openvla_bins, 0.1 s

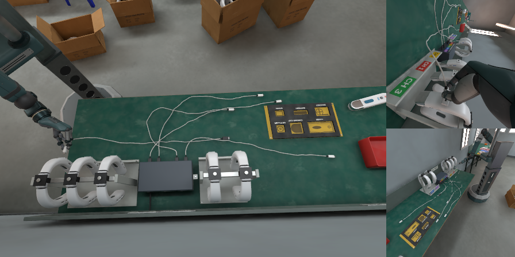R -550 78 854, 5 97 26, 99 -3 -10, 2, tips 16 34 124, 16 56 125, 7 45 63. Base. Camera 989, -3 -33 -94

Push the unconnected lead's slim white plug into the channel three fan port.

128 128 128 129 128 129 0 128 128 128 128 128 128 128 128 128 128 128 128
